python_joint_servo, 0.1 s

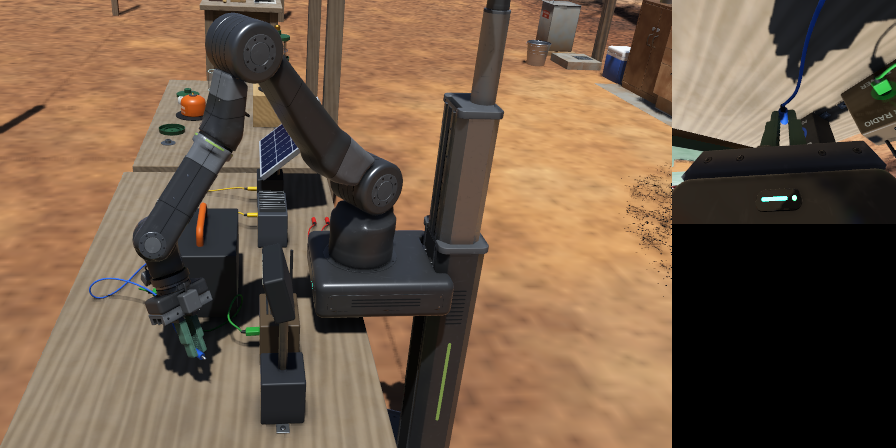R joints -32 51 91 33 49 -127, 410 266 91, -31 29 -91, -71 -71 1, 11. Torso joints 540. Base. Camera 305 1272 864, -13 -88 -45, -99 11 6
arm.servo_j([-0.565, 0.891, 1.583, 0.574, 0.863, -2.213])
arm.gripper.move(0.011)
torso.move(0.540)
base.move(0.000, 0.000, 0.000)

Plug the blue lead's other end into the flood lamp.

arm.servo_j([-0.702, 0.964, 1.519, 0.515, 0.944, -2.389])
arm.gripper.move(0.000)
